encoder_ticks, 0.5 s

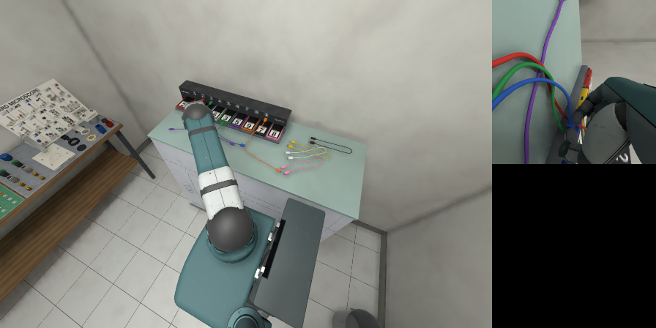R joints 47 73 61 -14 -55, 597 -593 21, 0 -71 -70, 99 -10 9, 2, tips 17 34 107, 18 56 109, 6 45 63. Torso joints 863. Base. Head -66 55. Camera -30 108 784, 23 -52 -82, -91 -41 0
2578,2882,2745,1885,1424,2,17,34,107,18,56,109,6,45,63,863,0,0,2048,1298,2673

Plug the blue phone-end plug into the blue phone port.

2584,2883,2744,1884,1424,0,20,56,94,23,36,95,6,45,63,863,0,0,2048,1298,2673
